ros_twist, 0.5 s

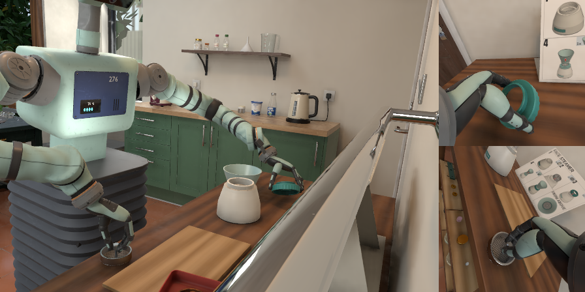R 383 -198 31, 0 0 -100, 79 62 0, 7, tips 13 29 105, 18 49 105, 3 48 106. L 554 347 57, 34 -51 -79, -83 -56 0, 81, tips 12 11 103, 18 -89 104, 3 -86 106. Base. Camera 919 -658 417, -52 83 -22, 84 54 6

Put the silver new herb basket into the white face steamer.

right_twist: {linear: {x: -0.001, y: 0.001, z: 0.038}, angular: {x: 0.00, y: 0.00, z: 0.00}}
right_gripper: {position: 0.000}
right_thumb: {thumb_x: 0.000, thumb_y: 0.003, thumb_z: -0.001}
right_index: {index_x: 0.001, index_y: -0.003, index_z: 0.000}
right_middle: {middle_x: -0.001, middle_y: -0.001, middle_z: -0.002}
left_twist: {linear: {x: 0.000, y: 0.000, z: 0.000}, angular: {x: 0.00, y: 0.00, z: 0.00}}
left_gripper: {position: 0.071}
left_thumb: {thumb_x: 0.000, thumb_y: 0.000, thumb_z: 0.000}
left_index: {index_x: 0.000, index_y: 0.000, index_z: 0.000}
left_middle: {middle_x: 0.000, middle_y: 0.000, middle_z: 0.000}
cmd_vel: {linear: {x: 0.000, y: 0.000}, angular: {z: 0.000}}
